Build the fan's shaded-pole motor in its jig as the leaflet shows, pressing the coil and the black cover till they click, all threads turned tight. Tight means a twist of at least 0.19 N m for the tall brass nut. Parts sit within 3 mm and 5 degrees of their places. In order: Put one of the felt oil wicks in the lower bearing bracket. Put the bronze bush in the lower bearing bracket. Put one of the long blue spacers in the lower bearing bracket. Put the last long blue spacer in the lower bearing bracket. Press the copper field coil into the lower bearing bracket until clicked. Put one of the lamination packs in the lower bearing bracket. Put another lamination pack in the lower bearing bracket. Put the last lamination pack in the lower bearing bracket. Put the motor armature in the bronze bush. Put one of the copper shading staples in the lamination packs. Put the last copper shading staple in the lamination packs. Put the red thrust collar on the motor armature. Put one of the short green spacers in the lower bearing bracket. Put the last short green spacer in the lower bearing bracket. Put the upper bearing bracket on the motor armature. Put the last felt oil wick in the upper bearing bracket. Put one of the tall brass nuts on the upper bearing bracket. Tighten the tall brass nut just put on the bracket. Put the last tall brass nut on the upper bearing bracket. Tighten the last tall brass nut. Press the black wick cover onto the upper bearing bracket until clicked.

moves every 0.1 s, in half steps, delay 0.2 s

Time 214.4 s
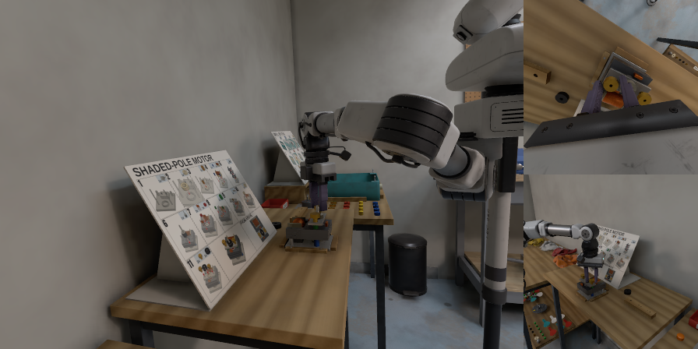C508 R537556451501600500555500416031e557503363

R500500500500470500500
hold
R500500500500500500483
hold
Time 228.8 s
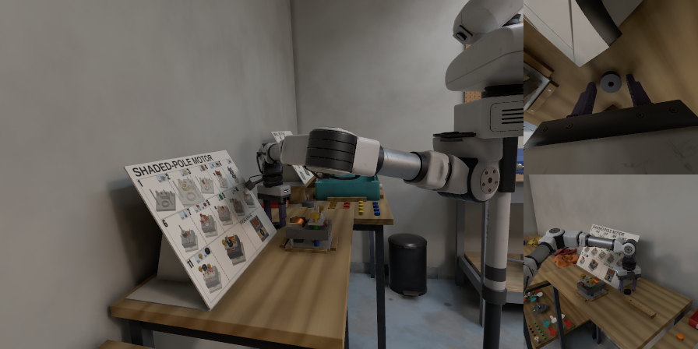C508 R507577484501600500433501575054e534513398

hold
R500500500500498500473
hold
hold
hold
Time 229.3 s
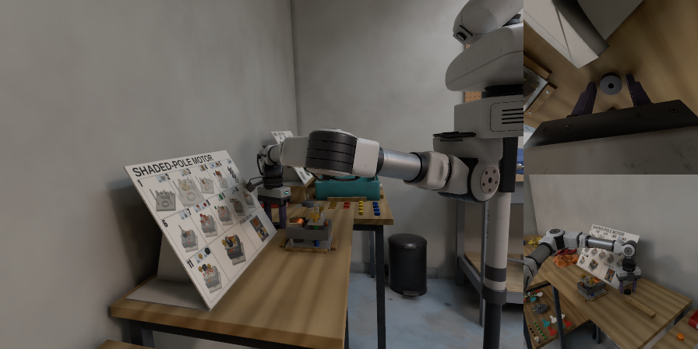C508 R507578484501600500433500574054e533513398

hold
hold
hold
hold
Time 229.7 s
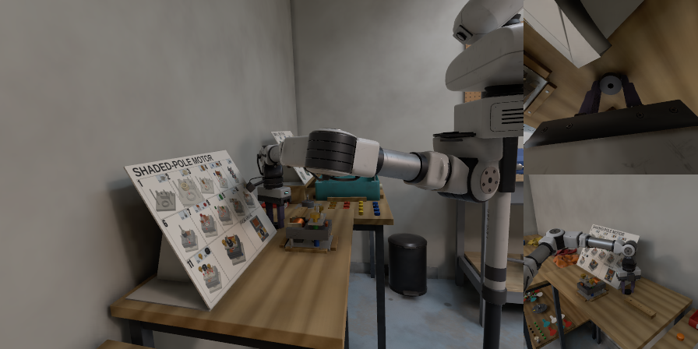C508 R507578484501600500433500574036e533513398

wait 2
R501480497
R505456491
R517426473
R530408454
R543406433
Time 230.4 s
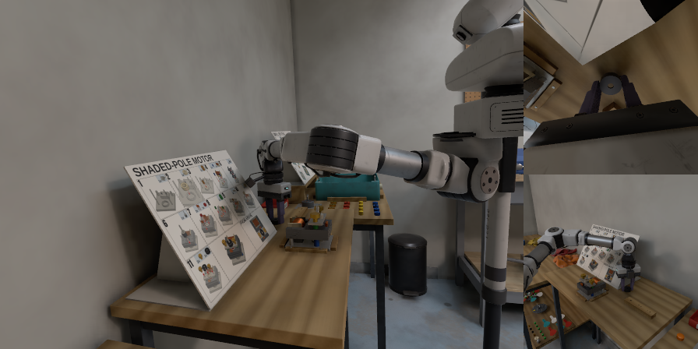C508 R508570482501600500433500574036e535509396

R553414418
R561428405
R567440398
R566454397
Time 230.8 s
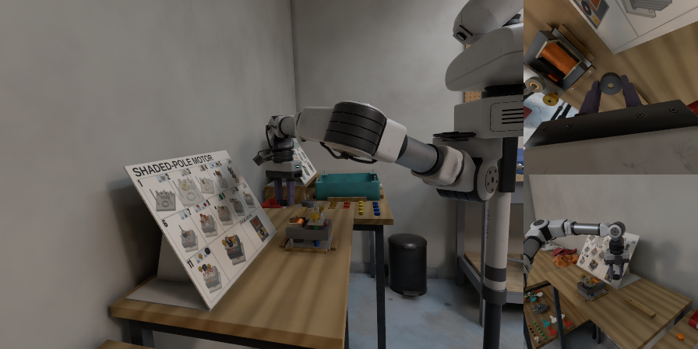C508 R518553467500600501433499574036e545501381

R563468400
R556484414
R544500432
R527514457
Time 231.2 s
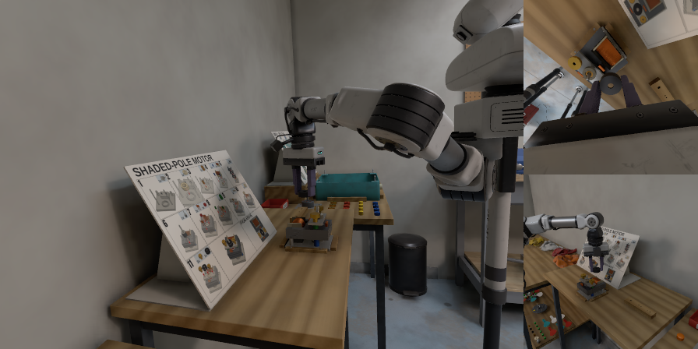C508 R530545448500600501433499574036e559499363

R511522480
R502516495
R500508500
hold
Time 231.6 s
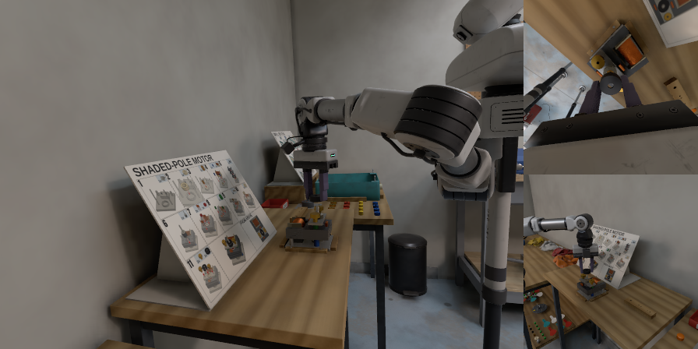C508 R534548442501600500433500574036e563502358

R500500500
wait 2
R500508500
R502514499
R502518499
R500518500
